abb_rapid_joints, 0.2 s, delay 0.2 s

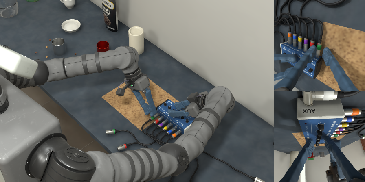R joints 54 15 -37 42 116 -101 -57, 655 -90 819, -7 73 -68, -99 -11 -1, 28. L joints 50 15 -54 73 93 -92 64, 597 -12 800, 3 -47 -88, 8 88 -47, 18. Camera -290 -798 2142, 50 48 -72, 68 -74 -2
T_ROB_R: MoveAbsJ [54.2,15.1,-36.8,42.4,116.2,-101.5,-57.0], vmax, fine, tool0;
T_ROB_R: g_MoveTo 28.5;
T_ROB_L: MoveAbsJ [50.2,15.0,-53.6,72.7,93.5,-92.1,64.4], vmax, fine, tool0;
T_ROB_L: g_MoveTo 17.9;

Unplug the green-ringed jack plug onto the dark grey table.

T_ROB_R: MoveAbsJ [53.6,14.0,-36.7,39.1,114.8,-100.2,-60.2], vmax, fine, tool0;
T_ROB_R: g_MoveTo 28.2;
T_ROB_L: MoveAbsJ [49.5,12.4,-54.3,68.9,90.8,-89.6,62.1], vmax, fine, tool0;
